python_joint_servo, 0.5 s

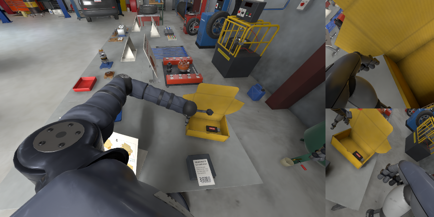R joints 75 85 -54 132 95 -70 13, 406 -273 1184, 0 0 -100, 82 58 0, 67, tips 15 6 124, 21 88 126, 4 88 125, -13 89 122, -28 90 109. L joints 73 38 -98 105 34 -82 103, 549 165 931, 1 -1 -100, -91 -41 0, 96, tips 15 12 123, 21 -106 124, 4 -106 126, -13 -107 122, -28 -104 102. Torso joints 790. Base. Head 36 49. Camera 114 45 1498, 53 38 -76, 58 -81 0
right.servo_j([1.302, 1.485, -0.948, 2.300, 1.652, -1.220, 0.231])
right.gripper.move(0.067)
right.move_thumb(0.015, 0.006, 0.124)
right.move_index(0.021, 0.088, 0.126)
right.move_middle(0.004, 0.088, 0.125)
right.move_ring(-0.013, 0.089, 0.122)
right.move_little(-0.028, 0.090, 0.109)
left.servo_j([1.267, 0.664, -1.708, 1.840, 0.590, -1.423, 1.790])
left.gripper.move(0.096)
left.move_thumb(0.015, 0.012, 0.123)
left.move_index(0.021, -0.106, 0.124)
left.move_middle(0.004, -0.106, 0.126)
left.move_ring(-0.013, -0.107, 0.122)
left.move_little(-0.028, -0.104, 0.102)
torso.move(0.790)
base.move(0.000, 0.000, 0.000)
head.move(0.621, 0.856)

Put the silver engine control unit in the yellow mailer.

right.servo_j([1.300, 1.486, -0.950, 2.303, 1.648, -1.217, 0.232])
right.move_little(-0.028, 0.091, 0.109)
left.servo_j([1.239, 1.036, -1.751, 2.065, 0.512, -1.313, 1.763])
left.move_thumb(0.015, 0.013, 0.123)
torso.move(0.792)
head.move(0.619, 0.856)
